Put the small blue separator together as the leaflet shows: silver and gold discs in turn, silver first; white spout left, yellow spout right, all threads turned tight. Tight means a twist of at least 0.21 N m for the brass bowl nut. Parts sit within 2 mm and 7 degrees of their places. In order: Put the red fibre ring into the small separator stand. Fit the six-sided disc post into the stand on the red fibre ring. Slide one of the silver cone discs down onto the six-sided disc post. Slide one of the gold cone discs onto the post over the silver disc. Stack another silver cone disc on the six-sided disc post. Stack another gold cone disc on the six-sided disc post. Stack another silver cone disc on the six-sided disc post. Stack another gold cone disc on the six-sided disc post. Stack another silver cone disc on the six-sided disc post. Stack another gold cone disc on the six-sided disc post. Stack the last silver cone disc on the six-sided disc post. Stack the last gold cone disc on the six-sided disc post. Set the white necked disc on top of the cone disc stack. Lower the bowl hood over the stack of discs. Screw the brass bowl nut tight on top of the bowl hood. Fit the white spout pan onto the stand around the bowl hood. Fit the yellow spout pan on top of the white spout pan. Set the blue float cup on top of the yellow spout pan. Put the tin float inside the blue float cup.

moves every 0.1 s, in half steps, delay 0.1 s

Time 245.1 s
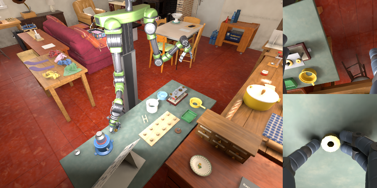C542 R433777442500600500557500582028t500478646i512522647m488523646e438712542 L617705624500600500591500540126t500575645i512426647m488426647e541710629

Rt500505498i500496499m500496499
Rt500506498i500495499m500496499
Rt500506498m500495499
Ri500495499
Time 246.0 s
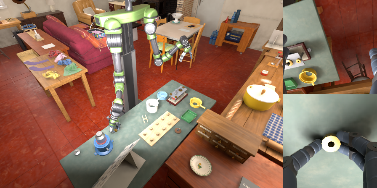C542 R432777442500600500557500582022t500481645i512519647m488520646e438712542 L617705624500600500591500540126t500575645i512426647m488426647e541710629

R493394487500492500500
R487378479500490500500
R482372466500488500500
R476372455500486500500
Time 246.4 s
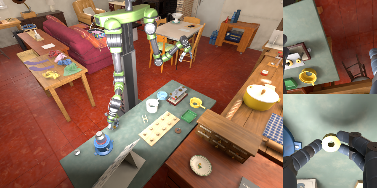C542 R432763440500600500554500584022t500481645i512519647m488520646e438712541 L617705624500600500591500540126t500575645i512426647m488426647e541710629

R472378443500486500500
R468382436500486500500
R463388429500488500500
R460392423500488500500
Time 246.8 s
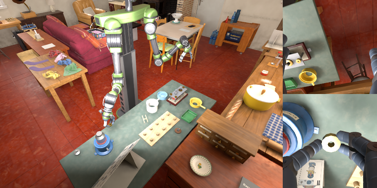C542 R427740429500600500546500589022t500481645i512519647m488520646e437710530 L617705624500600500591500540126t500575645i512426647m488426647e541710629

R459400416500488500500
R456408410500486500500
R453424402500486500500
R450444402500488500500
